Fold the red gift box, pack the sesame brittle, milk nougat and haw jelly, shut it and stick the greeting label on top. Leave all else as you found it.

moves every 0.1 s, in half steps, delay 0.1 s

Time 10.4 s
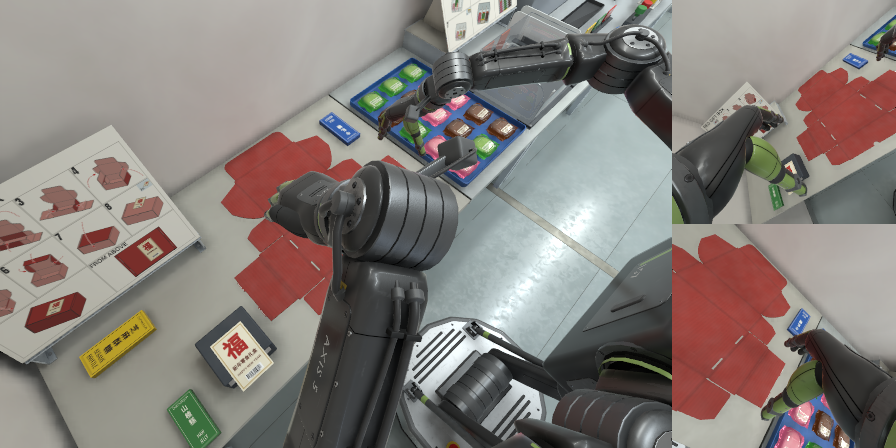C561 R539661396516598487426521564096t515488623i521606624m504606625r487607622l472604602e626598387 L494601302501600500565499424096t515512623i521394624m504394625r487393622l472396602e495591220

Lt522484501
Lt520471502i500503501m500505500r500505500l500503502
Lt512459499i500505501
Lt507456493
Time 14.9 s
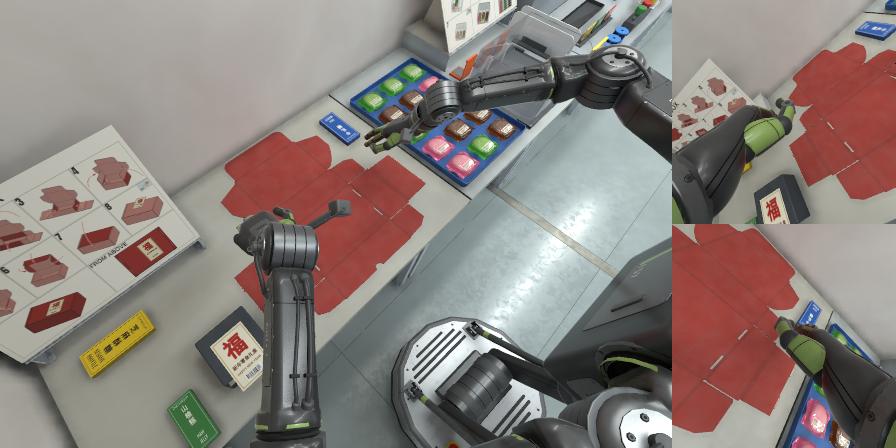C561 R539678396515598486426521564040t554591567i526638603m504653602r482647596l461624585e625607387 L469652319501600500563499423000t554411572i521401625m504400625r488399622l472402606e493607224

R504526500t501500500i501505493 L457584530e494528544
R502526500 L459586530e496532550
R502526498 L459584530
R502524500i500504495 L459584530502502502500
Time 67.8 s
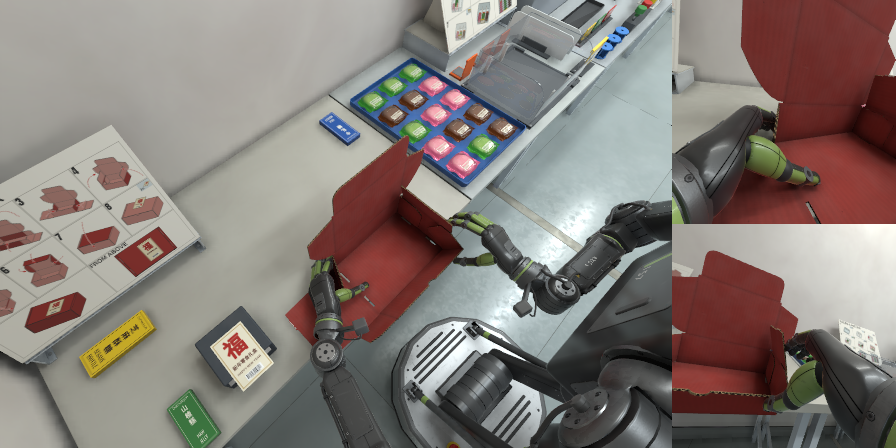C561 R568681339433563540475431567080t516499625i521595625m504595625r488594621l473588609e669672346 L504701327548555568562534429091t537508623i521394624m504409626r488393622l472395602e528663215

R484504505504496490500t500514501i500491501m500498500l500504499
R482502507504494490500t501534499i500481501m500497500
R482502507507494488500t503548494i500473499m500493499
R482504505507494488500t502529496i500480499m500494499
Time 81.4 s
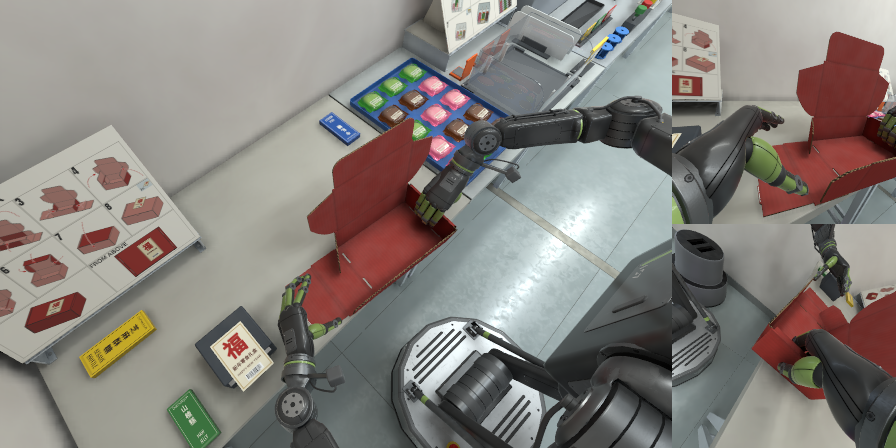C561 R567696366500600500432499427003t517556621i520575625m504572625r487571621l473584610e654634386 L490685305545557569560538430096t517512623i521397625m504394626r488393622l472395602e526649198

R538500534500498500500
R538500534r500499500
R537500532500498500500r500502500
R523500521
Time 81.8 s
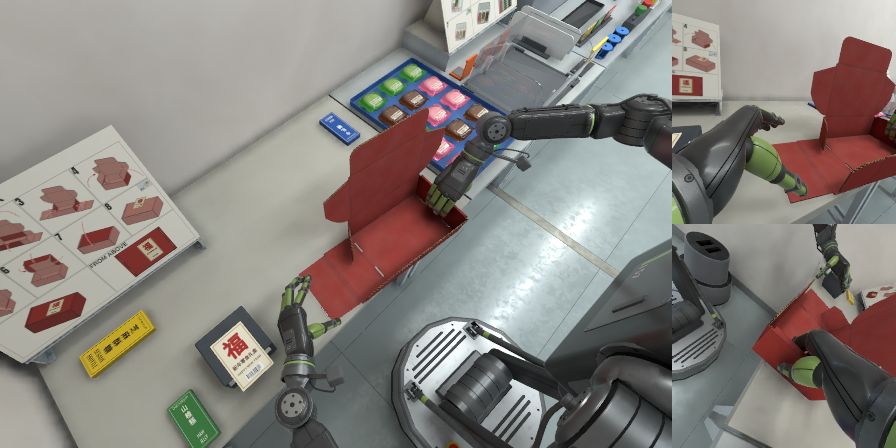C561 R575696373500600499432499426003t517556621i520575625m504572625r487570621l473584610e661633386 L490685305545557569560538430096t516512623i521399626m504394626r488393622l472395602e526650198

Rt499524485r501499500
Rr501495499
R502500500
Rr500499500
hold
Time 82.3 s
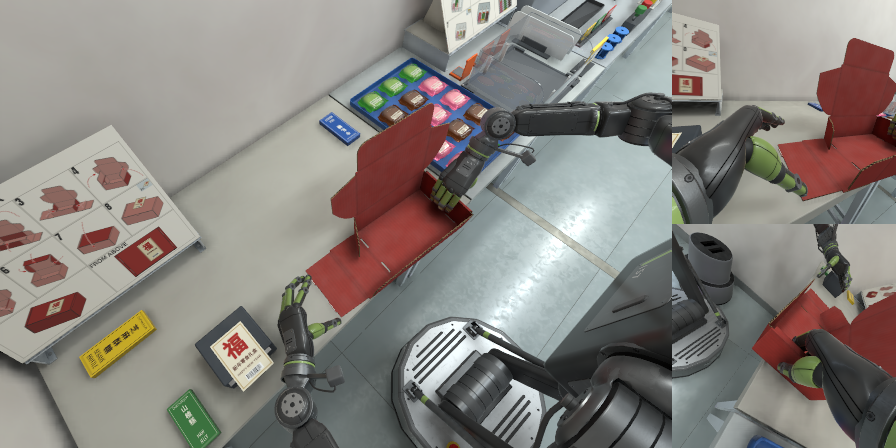C561 R577696376500600499433499426003t517556621i520575625m504572625r488571621l473584610e663632386 L490685305545557569560538430096t516512623i521399626m504394626r488393622l472395602e526650198

L504496498
hold
L502496498
hold
L502498498
hold
R502500500500498500500t498524486m501484494
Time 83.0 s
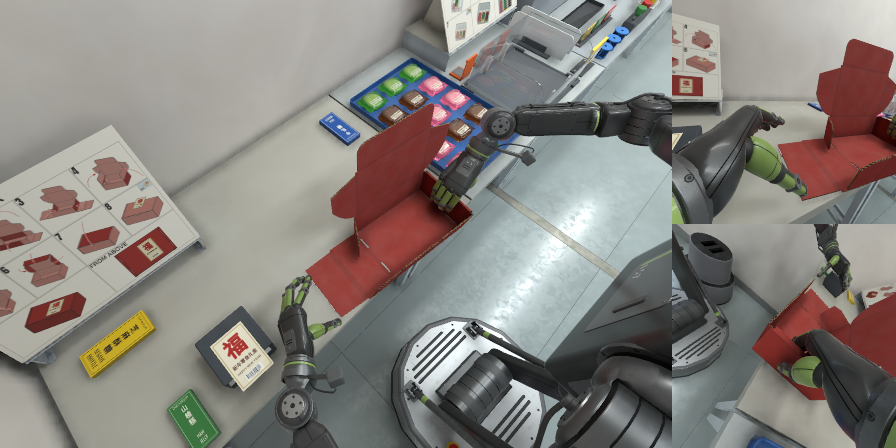C561 R577696376500600499433499426003t517556621i520575625m504572625r488571621l473584610e663632386 L490685304545557569560538430096t516512623i521399626m504394626r488393622l472395602e526649197

R504500502500492500500
R506500504500488500500
R506500506500488500500
R506500504500486502500
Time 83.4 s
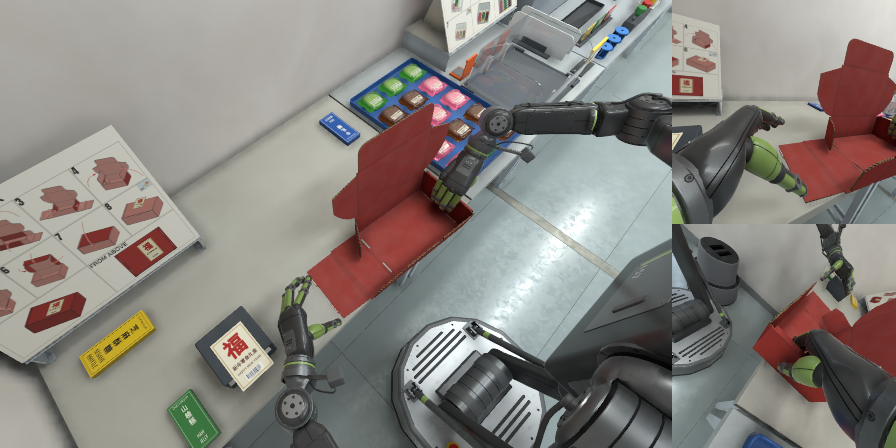C561 R578696377500600499438499422002t517556622i520575625m504572625r488570621l473584610e662633386 L490685304545557569560538430096t516512623i521399626m504394626r488393622l472395602e526649197

R506500504500486502500i501481495m500485494r500501500e490494504
R504500504500490500500
R504500502500494500500
Rt497523486r500499500
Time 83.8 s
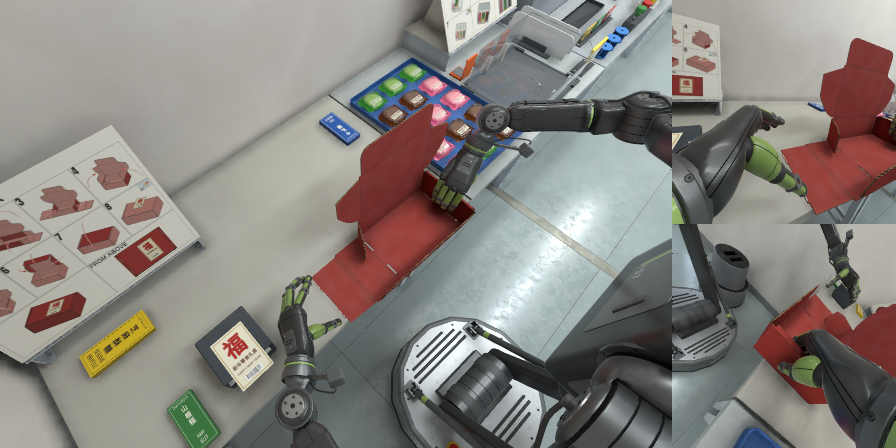C561 R578696378499600498444498417002t517557621i520576625m504572625r488571621l473584610e660632386 L490685304545557569560538430096t516512623i521399626m504394626r488393622l472395602e527649197

hold
hold
R502500498500496500500i501480495m501485494r500501500
R502500498500490500500
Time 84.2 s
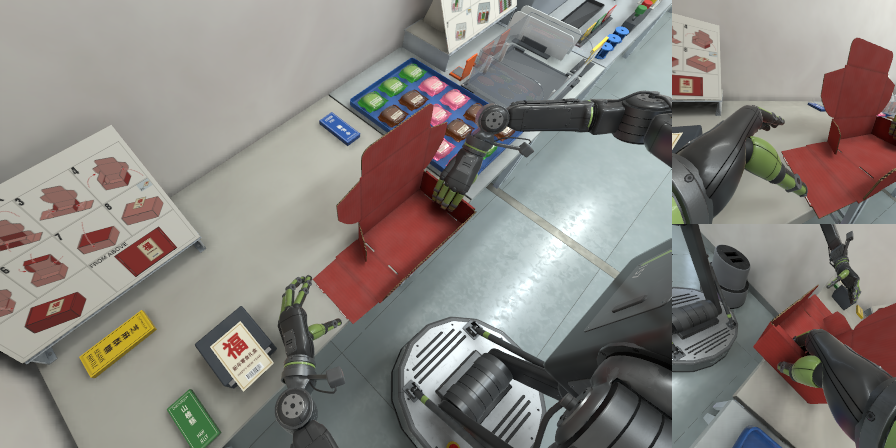C561 R578696378499600498445498417002t517556621i520576625m504572625r488570621l473584610e660632386 L490685304545557569560538430096t516512623i521399626m504394626r488393622l472395602e527649197

R502500498500488500500
R502500498500490502500r500499500
R502500498500494502500
hold
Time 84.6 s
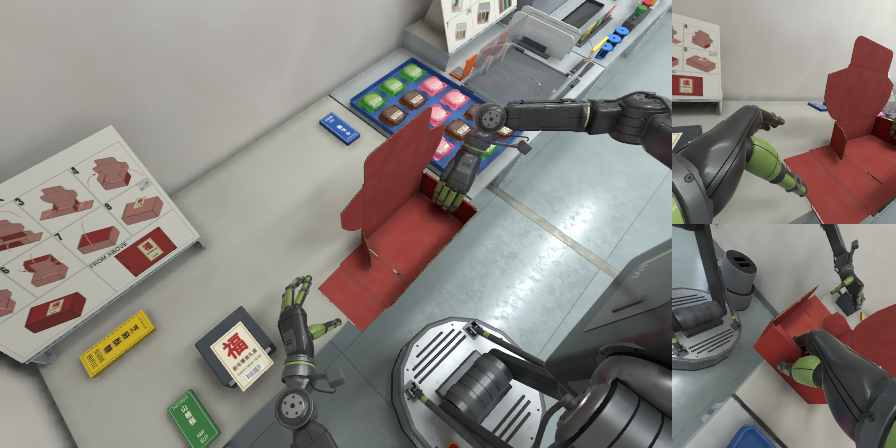C561 R578696377499600498451497413002t517556621i521576625m504572625r488571621l473584610e659632386 L490685304545557569560538430096t516512623i521399626m504394626r488393622l472395602e527649197

Rr500501500
hold
Rt498518490i500485496m501488495
Rt499506497i500495499m500496499
Rt500499500i500501500m500501500l500501500
Rt500497500i500503500m500503500r500503500l500504500
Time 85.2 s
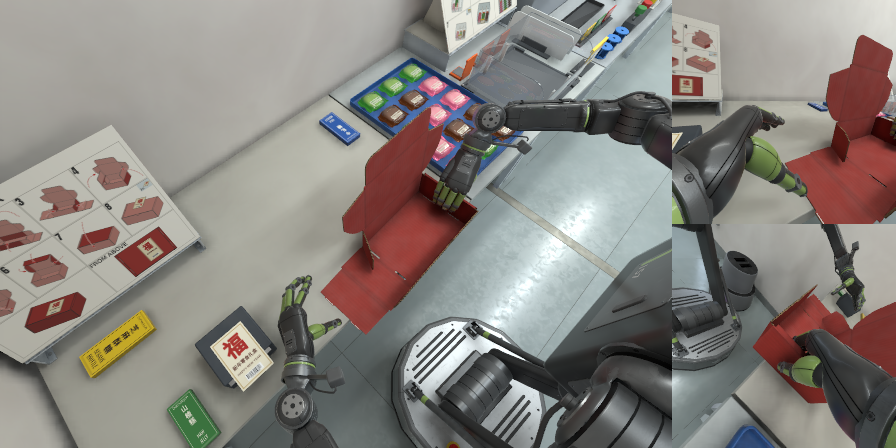C561 R578696377499600498451497413003t518556622i521576625m504572625r488571621l473584610e658632386 L490685304545557569560538430096t516512623i521399626m504394626r488393622l472395602e527649197

Rt499495499i500505500m500505500r500505500l501502500
Rt498476500i500508500m500508500l501502500
Rt497469501m500506500r499500500l500501500
Rt498477502i500500501m500499500r500495500l499499500
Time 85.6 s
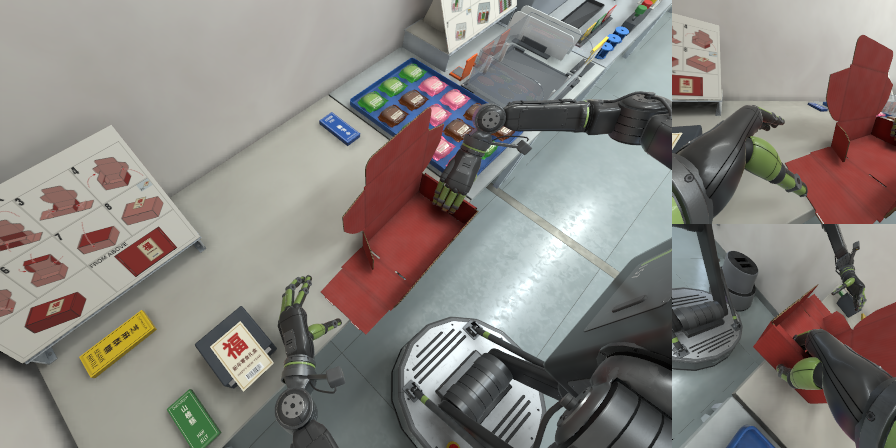C561 R578696377499600498451497413017t517548621i521582625m504578625r488575621l473587610e658632386 L490685304545557569560538430096t516512623i521399626m504394626r488393622l472395602e527649197

Rt499489502i500494500m500494500r500494500l499496500
Ri500491500m500491500l500494500
Ri500491500m500491500l500492499
Ri500491500l499493500
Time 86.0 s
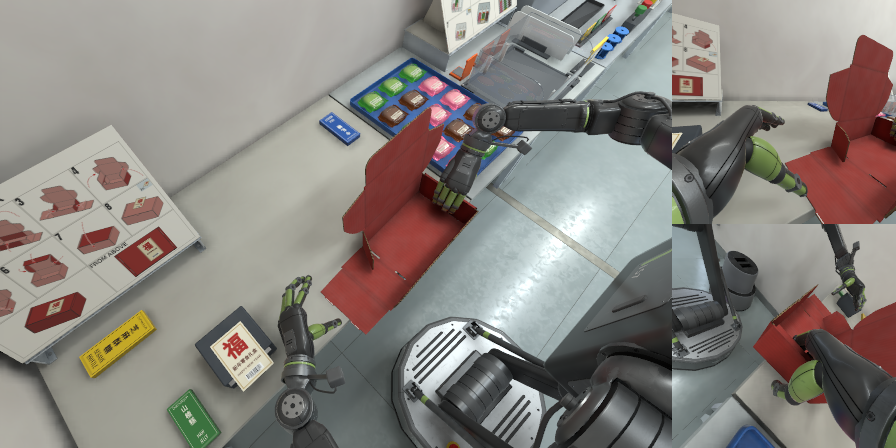C561 R578696377499600498451497413037t515525624i521579625m504575625r488570621l473583610e658632386 L490685304545557569560538430096t516512623i521399626m504394626r488393622l472395602e527649197

Rl499492500
Rl500493500
hold
hold
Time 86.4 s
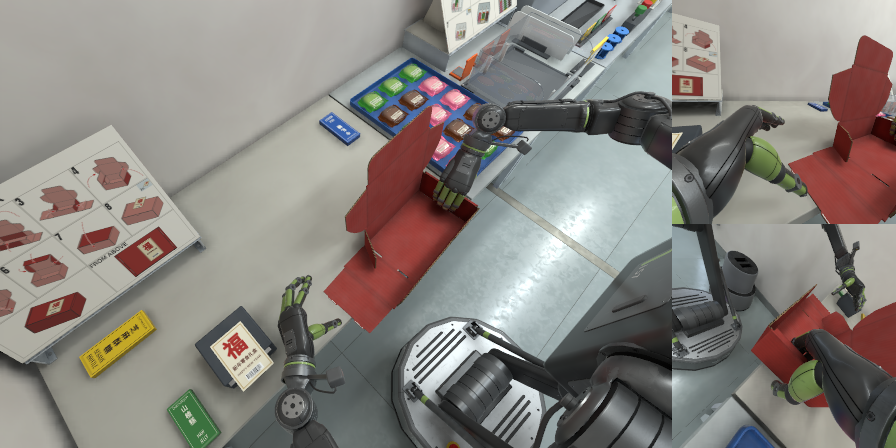C561 R578696377499600498451497413030t515525624i521571625m504569625r488570621l472573610e658632386 L490685304545557569560538430096t516512623i521399626m504394626r488393622l472395602e527649197

hold
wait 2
R500498496500506500500
R498496494500512500500
R498496492500514500500i500498500
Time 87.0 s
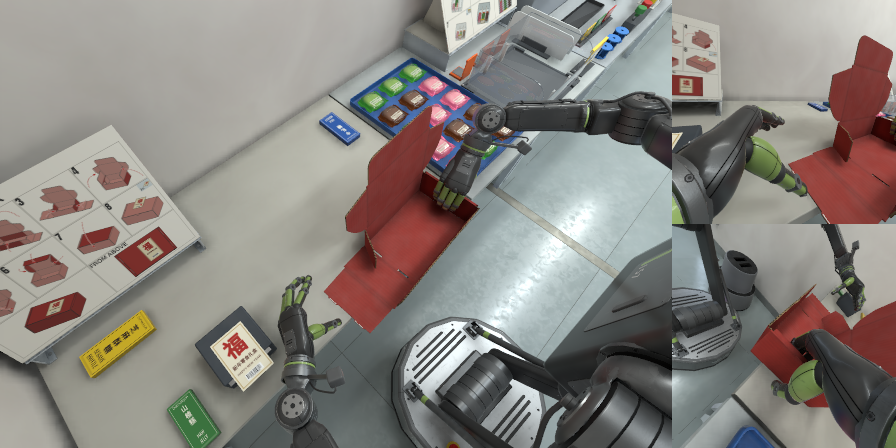C561 R578696377499600498450497414030t515525624i521570625m504569625r488570621l472571609e659632386 L490685304545557569560538430096t516512623i521399626m504394626r488393622l472395602e527649197

R498496490502514500500
R496498492502514500500
R496498492500514500500
R498498492500514500500
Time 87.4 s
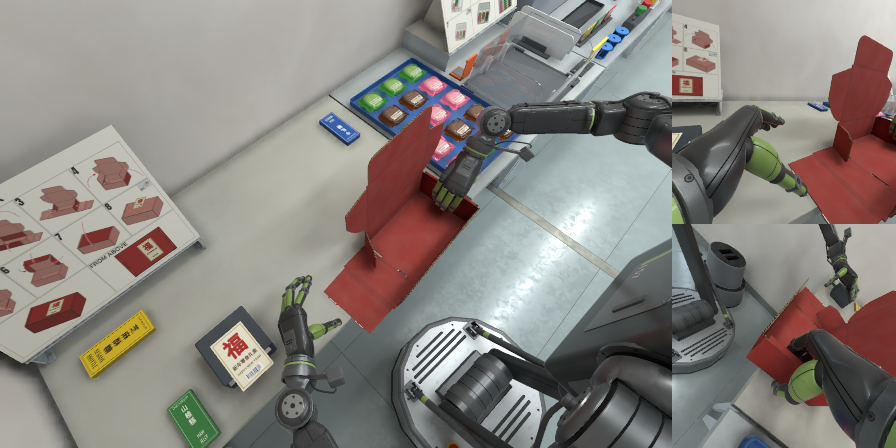C561 R577696375499600499441499419029t515525624i521569625m504569625r488570621l472571609e661632386 L490685304545557569560538430096t516512623i521399626m504394626r488393622l472395602e527649197

R498494492502514500500
R498480492502512498500
R498464494500510498500
R500452498
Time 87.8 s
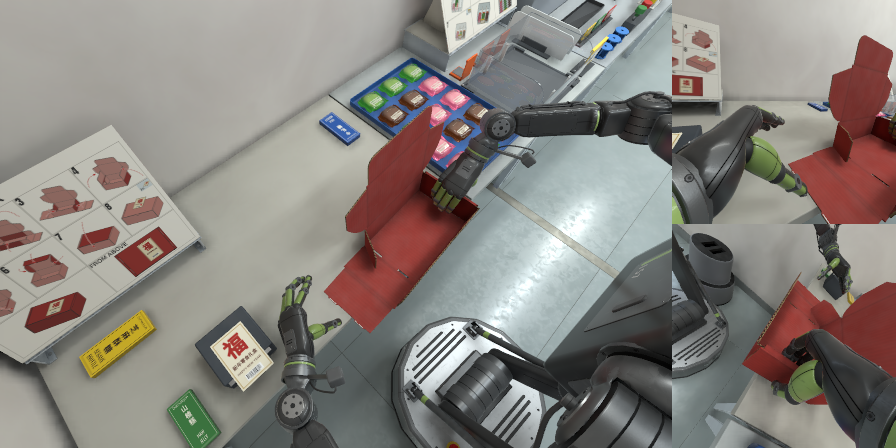C561 R576694374500600500433500426029t515525624i521569625m504569625r488570621l472571609e663631386 L490685304545557569560538430096t516512623i521399626m504394626r488393622l472395602e527649197

R504444500
R508448504
R514458511
R519476519
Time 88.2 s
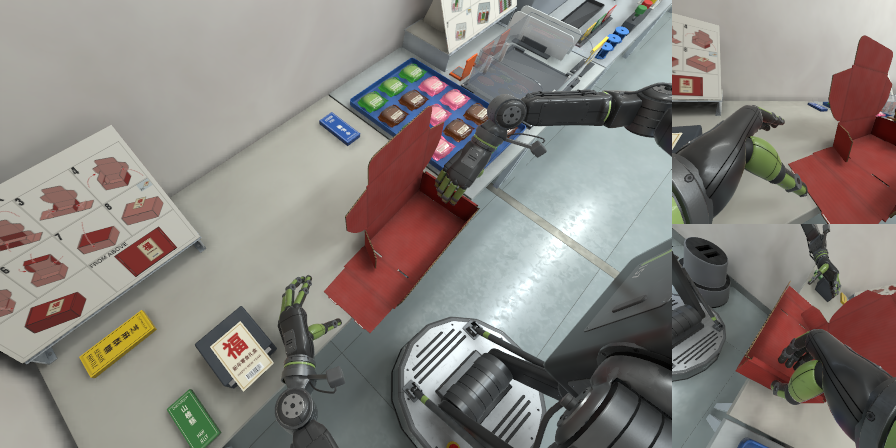C561 R577683374500600500431500428029t515525624i521569625m504569625r488570621l472571609e665627388 L490685304545557569560538430096t516512623i521399626m504394626r488393622l472395602e527649197

R521490521e516486503
R515504513
R508514504
R502518500
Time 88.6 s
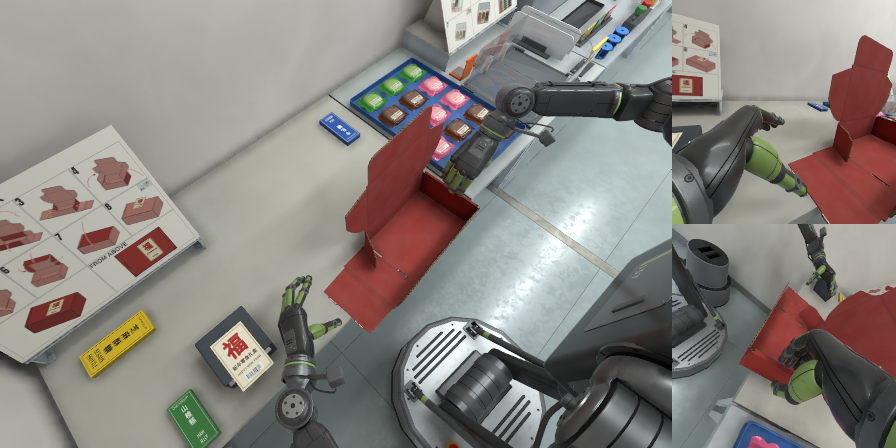C561 R580681378500600499431500428029t515525624i521569625m504569625r488570621l472571609e668625388 L490685305545557569560538430096t516512623i521399626m504394626r488393622l472395602e526650197

R502518500
R504516502m500501502
Ri501500500m500503503
Rm500504504
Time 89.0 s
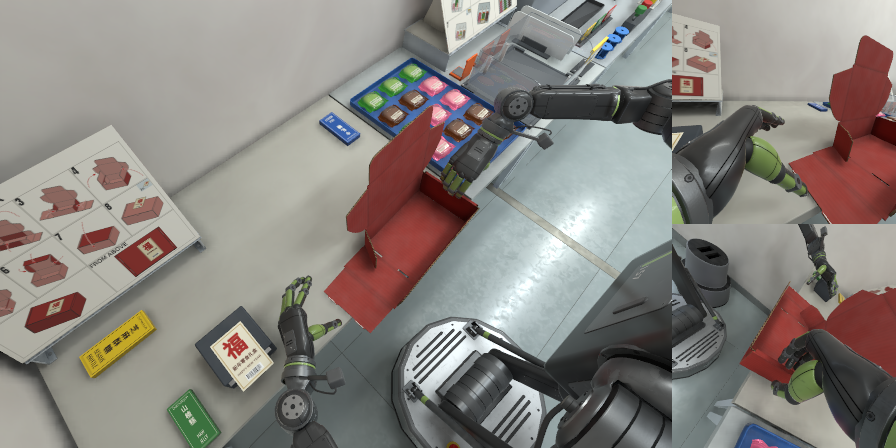C561 R580682377499600499431499427028t515525624i521569625m504566623r488570621l472571609e667626388 L490685304545557569560539430096t516512623i521399626m504394626r488393622l472395602e526649197

R506514502m500505504
R506512502500502500500t500493500i500507500m500512504r500506500l500507500 L504498500500500502500t499495502i500502500m500506500r500506500l500504502
R512500507496512504500t500486500i500514500m500520504r500513500l500514500 L520500493500502510500t499488502i500509500m500512500r500512500l500509505
R518484507490524510500m499523503r500513500 L537502488499502520500t500489501r500512500
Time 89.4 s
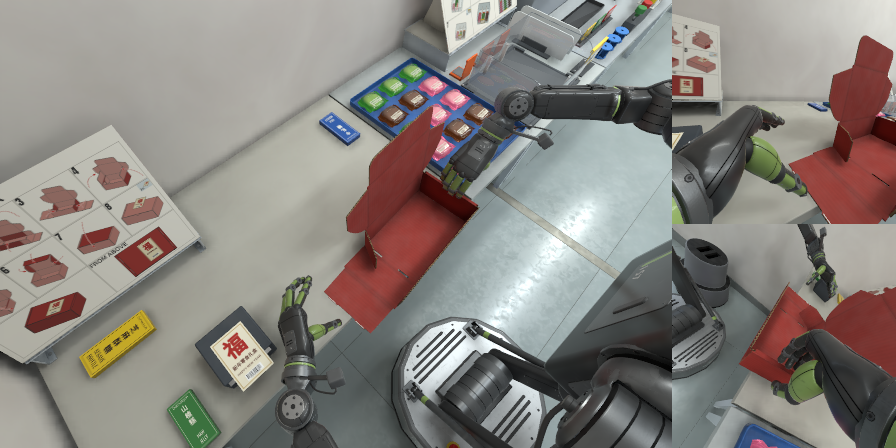C561 R580682377498600499431498428030t515523624i521570625m504567623r488571621l472573609e668626388 L491685304545557569559539430096t515512623i521400626m504395626r488395622l472396603e527650197

R518468505487528515500m500512500r500508500 L545502484501502524500t500488500i500506499m500511500r500512500l500506503
R518464503487528515500m500500498 L547504480501504524500t500491500i500507499m500511500r500511500l501510503
R512468497489530514500m500496499 L545504480501504524500t500499500i500499500m500500499r500505500l501506502
R502474490492532510500m500496499 L543506482501504524500t500489500i500506500m500502499r500504500l500506501
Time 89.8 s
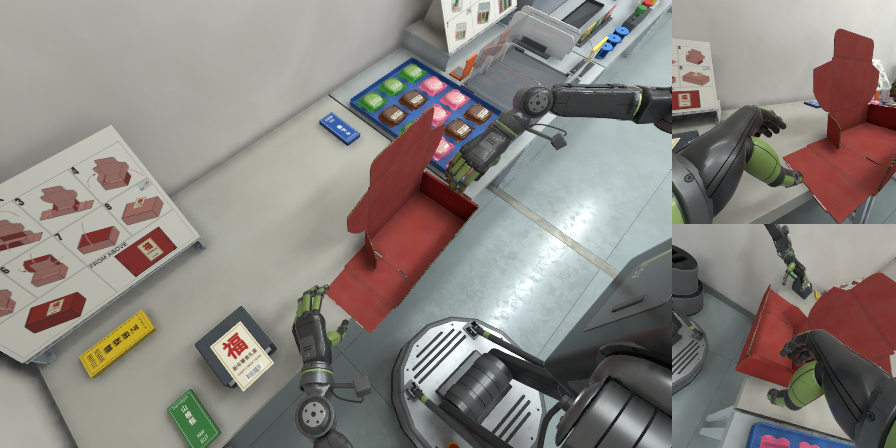C561 R583677378488599492419485443058t515511624i521582625m504587626r488583621l472585609e679624385 L499686301536564568551548428071t515496625i521410626m504411626r488411622l472407608e534650192

R491484480496532506500 L543506482501504524500t500497500i500503500m500503500e541502480
R481490469500534502500 L543504482501502524500i500502499
R478492465500534500500 L541506482501502522500t500498500i500500499m500501500
R476494463500534500500 L543506480499504522500t501479497i500509499m500505499
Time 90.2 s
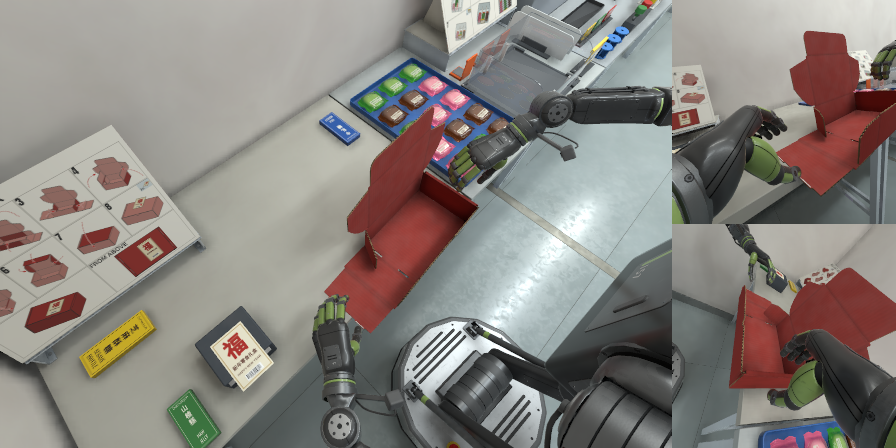C561 R581674374481598493408480465057t515511624i521582625m504583625r488583621l472585609e685622384 L508688297525569568539557428062t515491625i521414626m504414625r488415622l472413609e544651187

R470500461500534496500 L545506480499504524500t500500499i500502501m500501500
R464508460500532492500 L545506482501504524500i500499500
R456516464501532486500e433534511 L541506484501504524500i500496500
R449524470501530482500 L541508484499504522500
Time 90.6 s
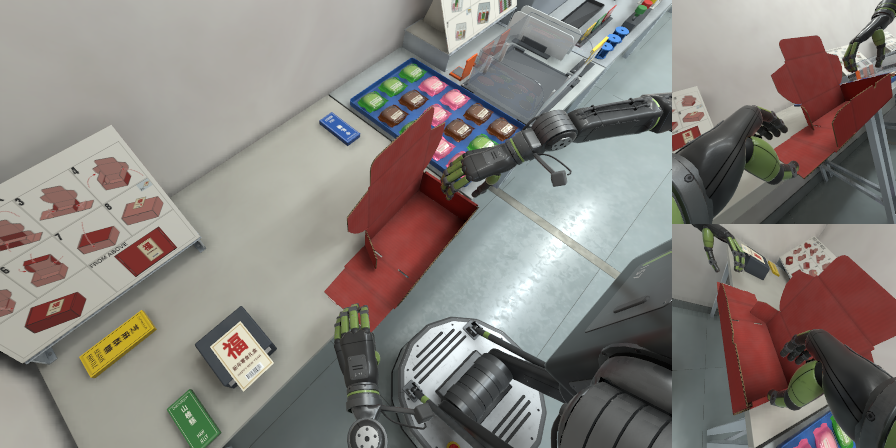C561 R574674366483599497402483489057t515511624i521582625m504583625r488583621l472585609e680625385 L517690292514572568526563427055t515486624i521417626m504416625r488415622l472413609e556652184

R449540478501524482500 L543508482499504522500e555496491
R453556488501520484500 L543506482501504524500e558496493
R458566498501514488500 L543506482501504524500
R468568506500508490500 L545508484499502522500
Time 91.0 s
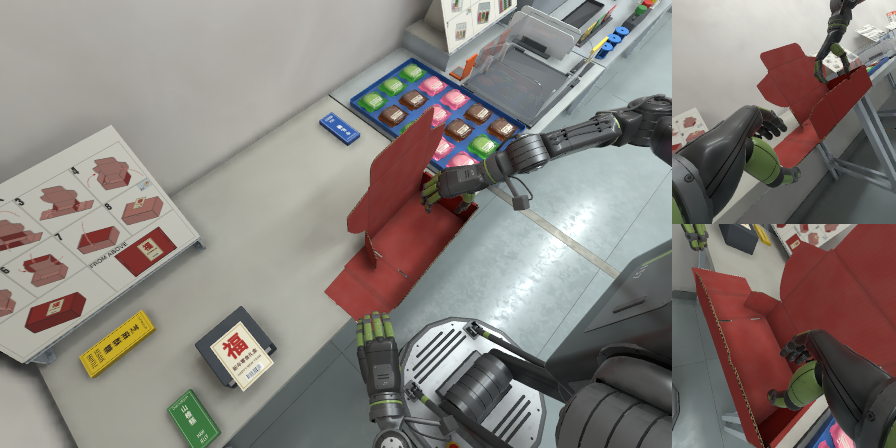C561 R563683361496600499400496508057t515511624i521582625m504583625r488583621l472585609e662634385 L525692288503574568513567427060t515491624i521415625m504416625r488415622l472413609e568652182

R480558507500506494500 L553512490499500520500
R488544505 L558516501499500518500
R496534502500500500500 L559520513498496510500
R500528502 L561522523498492502500
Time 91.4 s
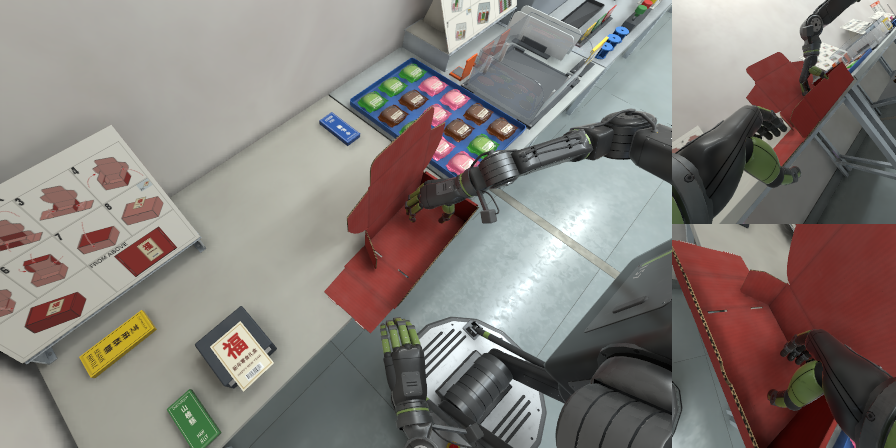C561 R558696362501600499401501512057t515511624i521582625m504583625r488583621l472585609e654640383 L536695286492573567501568426060t515491624i521415625m504416625r488415622l472413609e584652183

R500524502500500500500 L561524527496490498500e547498516
R500522500 L555522527496492498500e533496512
R500512500 L533512518498496500500e516498505
R502510500m500501501 Le504500500
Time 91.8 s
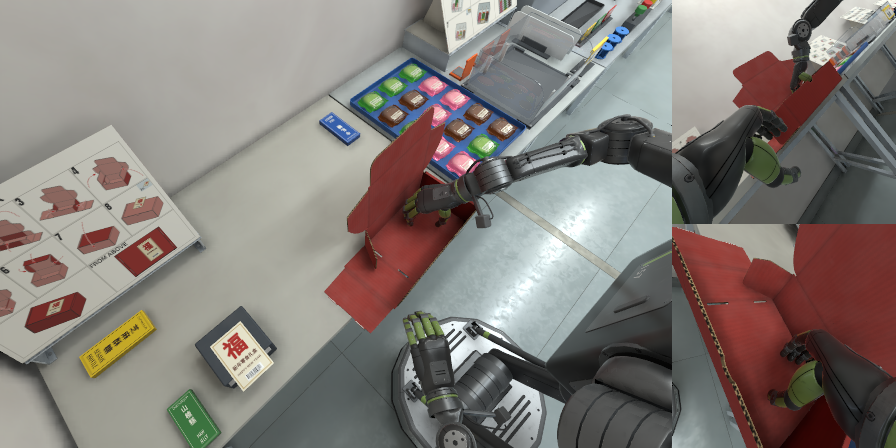C561 R558701363501600499401501512056t515511624i521581625m504582625r488583621l472585609e654642381 L549700291487575565506566425060t515491624i521415625m504416625r488415622l472413609e595652186

Ri499502501 L500500500
L498500500
Ri499503500m500502501
Ri500504500
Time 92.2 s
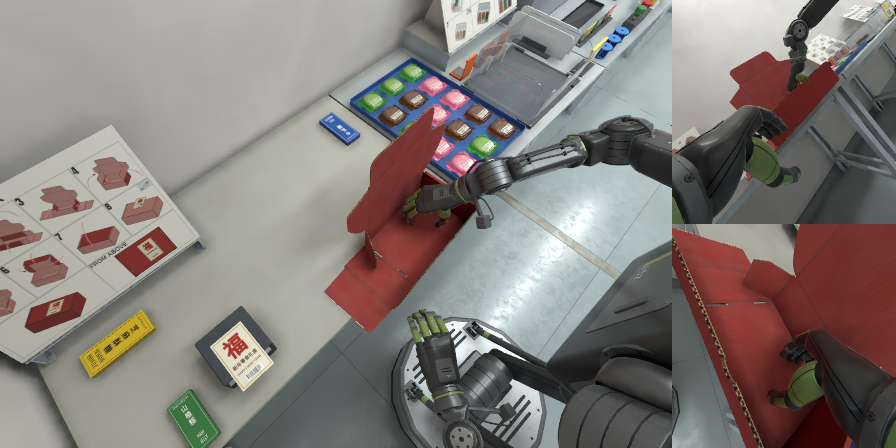C561 R558701362500600500401500512056t515511624i521581625m504582625r488583621l472585609e654643381 L550700292486575565506566425060t515491624i521415625m504416625r488415622l472413609e595652187

L496500502
Ri500504500m500503501 L496502502
L496502502
hold
Ri501502500
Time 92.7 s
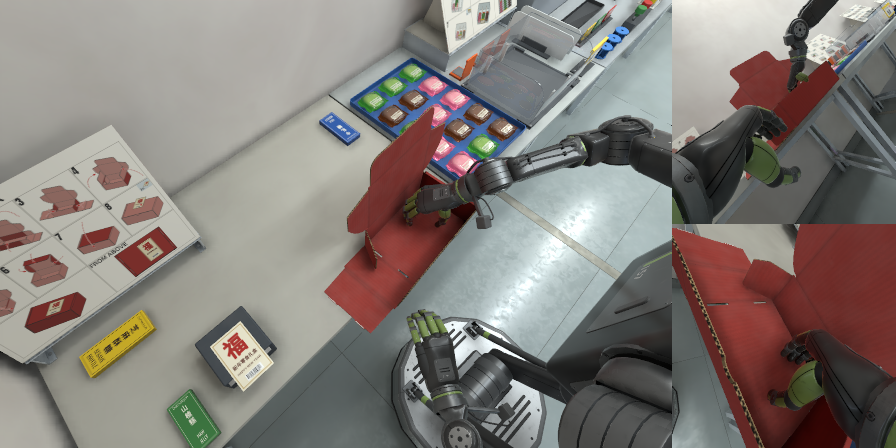C561 R558701362500600500401500512057t515511624i521584625m504582625r488583621l472585609e654643381 L550701292486575565506566425060t515491624i521415625m504416625r488415622l472413609e595652187

Rm500504501
R502512502
R502518502i500500501
R502522500i500499501
R504522500
Rt500501501m500504501
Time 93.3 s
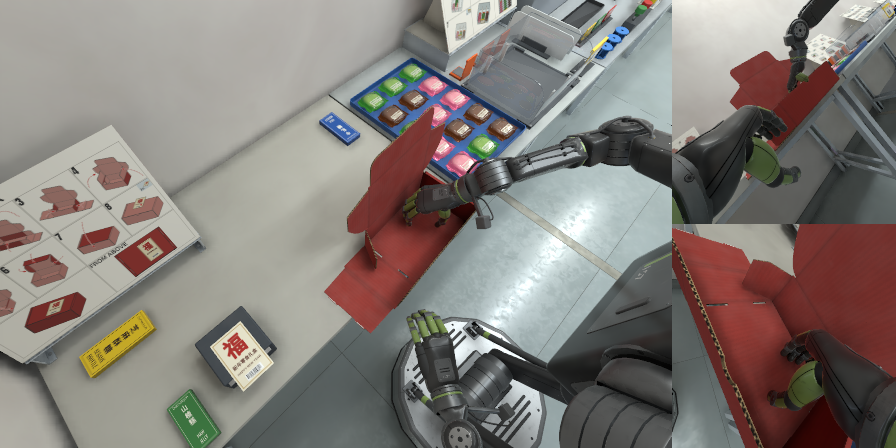C561 R557701362499600500401499512059t515509624i521584626m504583625r488583621l472585609e654643381 L550701292486575565506566425060t515491624i521415625m504416625r488415622l472413609e595652187

Rm500504501
Rt500502501
Rt500504500m500501500 L490492510500500498500
Rt501512499i500496500m500497500 L468476533498498492500
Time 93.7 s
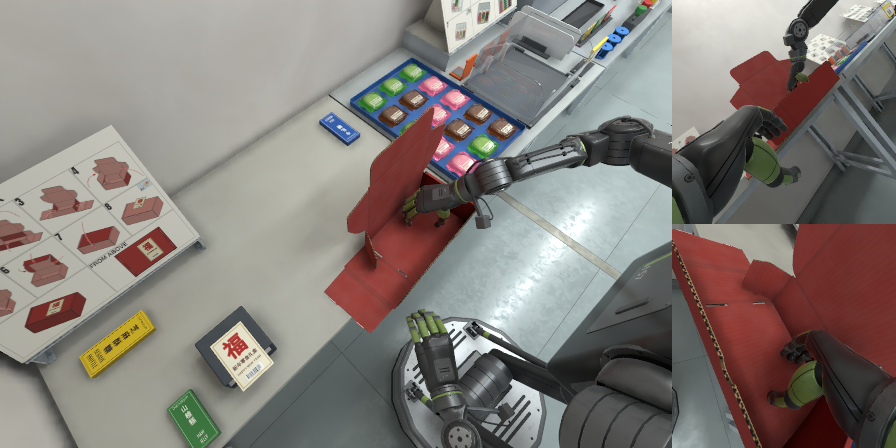C561 R557701362500600499401500512059t515510625i521583626m504583625r488583621l472585609e654643381 L550701292487575565506566425060t515491624i521415625m504416625r488415622l472413609e595652187

Rt501522497i500490499m500494499 L458470550497496488500e363510474
Rt502527496i500487499m500492499 L462476550496492492500e345502479
Rt501521496m500495499 L474486545498488496500e330488494
Rt500503499i500492499m500501500 L480488543500484498500e335486516
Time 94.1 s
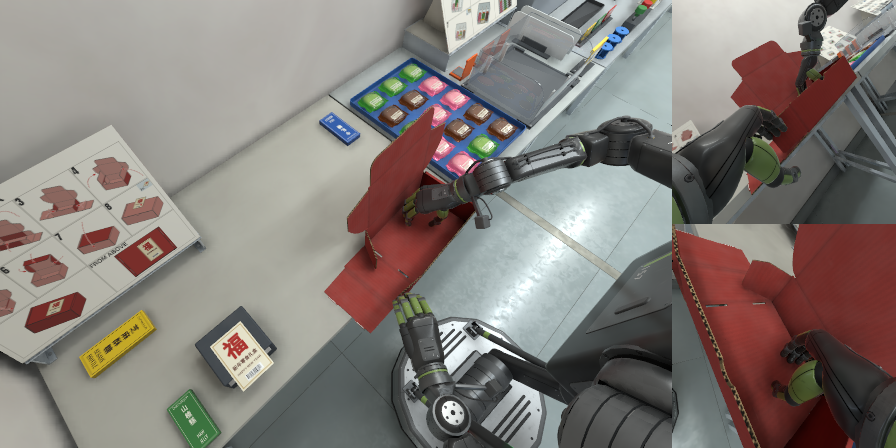C561 R556701363499600500401499512034t516530622i521580625m504577624r488583621l472585609e654643381 L542696302488577563514564424060t515491624i521415625m504416625r488416622l472413609e570654183

R512522501t499478503i500503500m500507501 L484494549494478498500e378506544
Ri500504500m500506501 L491496562490470496500
Rt499481502i500505501m500505501 L505500566486468495500
Rt499481502m500504501 L519498565486468495500
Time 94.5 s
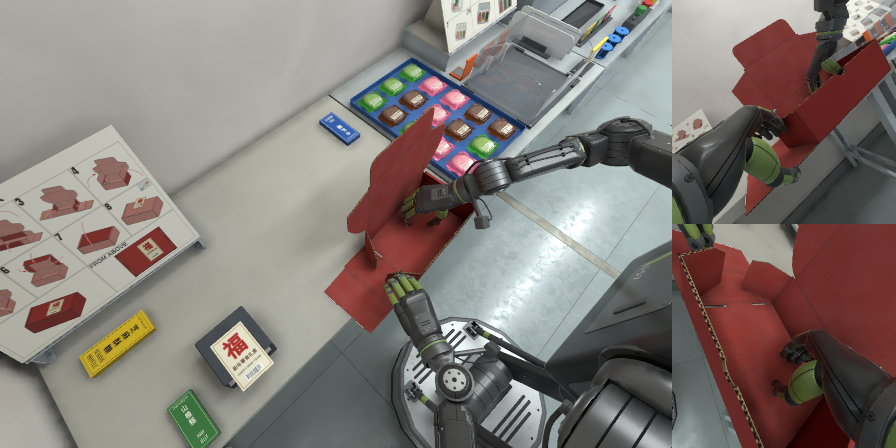C561 R556701362499600500401499512041t516525623i521581625m504580625r488583621l472585609e654643381 L539695313479580556529560426060t515491624i521417625m504416625r488415622l472413609e544656192

Rt499480501m500504501 L531496560488468495500
Rt499481501i500505501m500504501 L541496554488468493500
Rt499481500i500505500 L550498546490466494500e604558583
Rt499484500m500504501 L556498541492466494500e616544578
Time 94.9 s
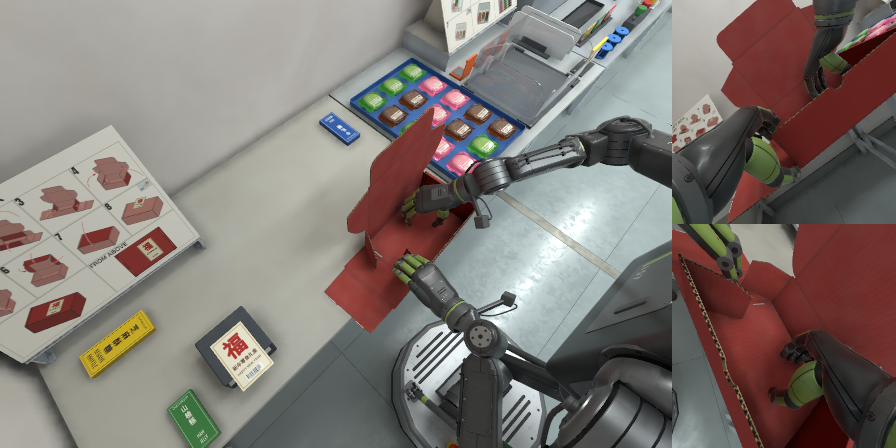C561 R557701362499600499401500512055t515512624i521581626m504582625r488583621l472585609e654643381 L546695324470585543550552431060t515491624i520416625m504416625r488415622l472413609e554672210

Ri501505500 L555498525492472496500i501499501e587524560
Rt499495500 L552496508494482496500e556510537
Rt499497500 L516482497498500498500
Rt499500500 L474466491500520500500i501502500
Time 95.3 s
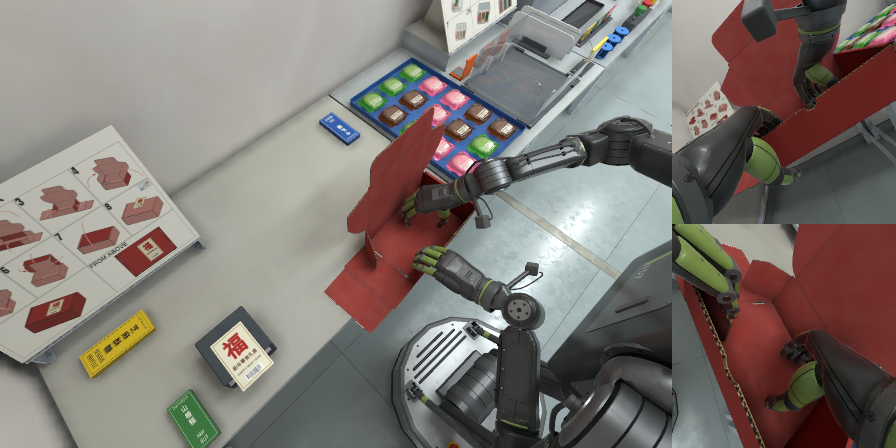C561 R557701363499600499401499512068t515501624i521584626m505584625r488583621l472585609e654643381 L558694328467588533563547438061t515491624i521414626m504416625r488415622l472413609e574678223

Rt499502500i500503500m499502501 L455460484502530500500
Rt500504500 L461462478502534502500
Rt500506500i500502500m499501501 L467468472504536502500
Rt500508500 L465472468504534502500t500500501i499500500
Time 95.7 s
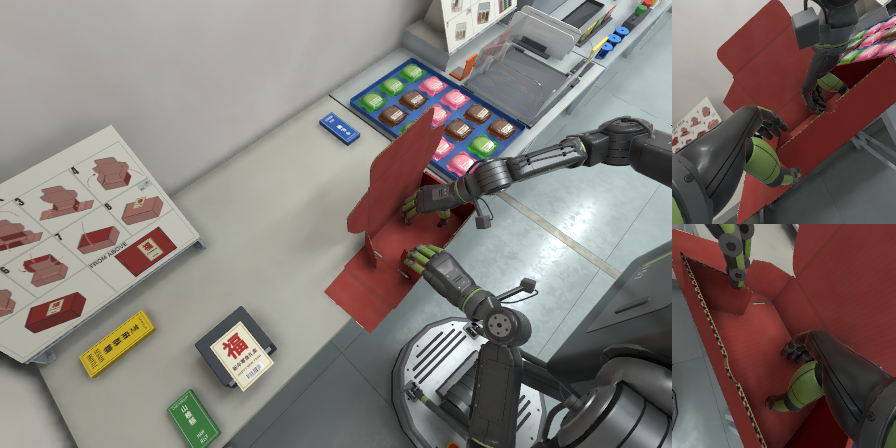C561 R557701362499600500401499512068t514501624i521584625m504584625r488583621l472585609e654643381 L550686324474587541547549426061t515491624i522415626m504416625r488415622l472413609e559675216

Rt500509500 L458478456504534502500
Rt500511500i500501500 L451486444504534500500e394390411
Rt500512500 L447490433504534500500
Rt501512500m499500502 L445492431504532500500e413342424
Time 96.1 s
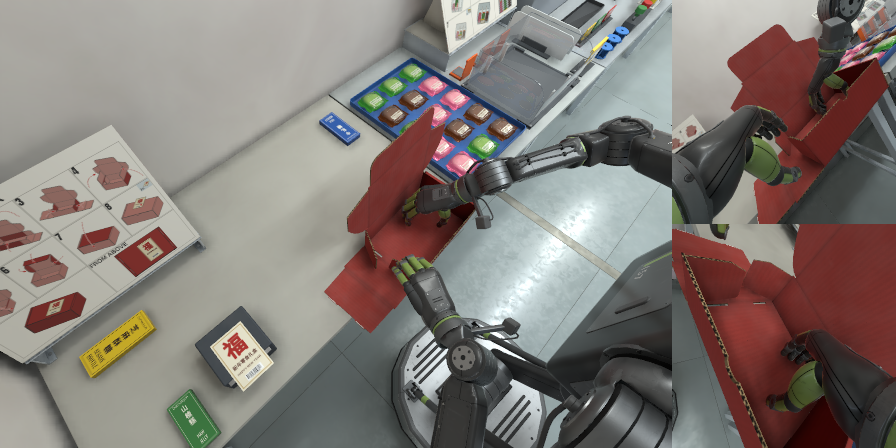C561 R557701362499600500401499512065t514504624i521584625m504584625r488583621l472585609e654643381 L541681314485586549526551418061t515491625i521415626m504416625r488415622l472413609e534657200

Rt501512500i501500500 L449496438504528500500e434350447
Rt501512500 L458500448504522500500e470390463
Rm500500501 L466502456504518500500e506434464
Rt501511499 L468502456504518500500
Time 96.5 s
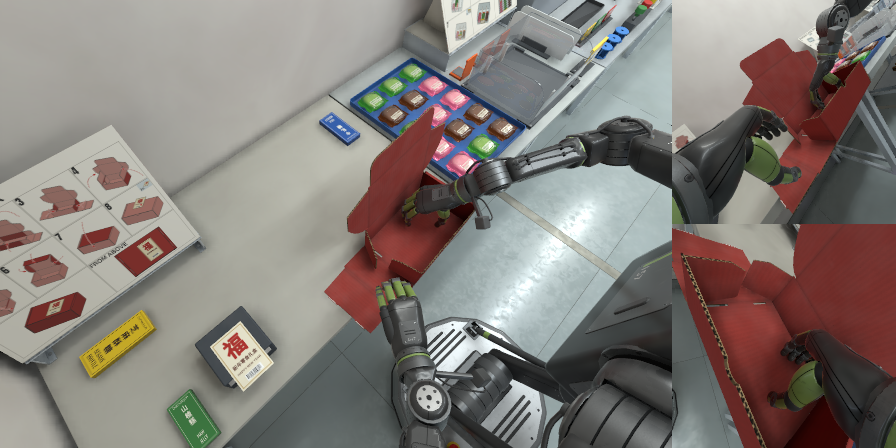C561 R557701362499600500401499512060t514509624i521584625m504583625r488583621l472585609e654643381 L532680300495584554509554416061t515491625i521415626m504416625r488415622l472413609e521627187

Rt502511499i500499500 L462508450502516500500
Ri499499500 L455514440500514502500e638568454
Rt501507500i499499500 L466510452500510502500
L485504479
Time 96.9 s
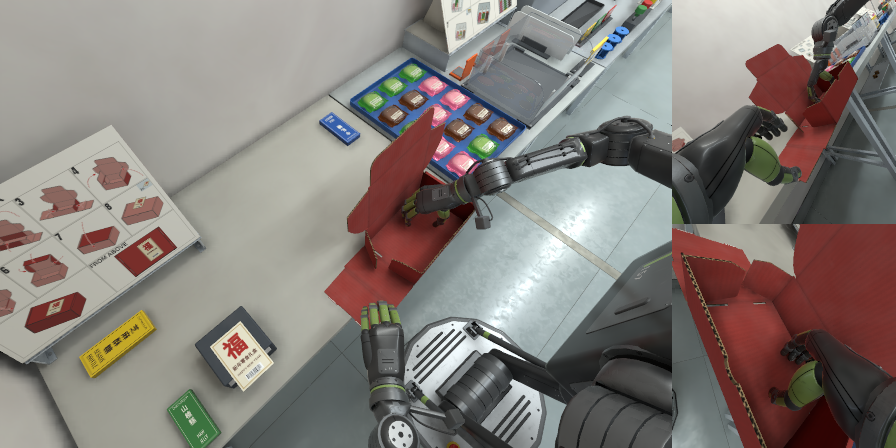C561 R557701362499600500401499512055t515514623i521584625m504584625r488583621l472585609e654643381 L523682289501583556499556417061t515491625i521415626m504416625r488415622l472413609e542633176

Rt501505501i499498500m500499502 L498500500500502500500
Rt501504501
Rt501503501i500498500
Rt501503500i501500500 Lt517488499i500493500m500483500r500486500l501493498
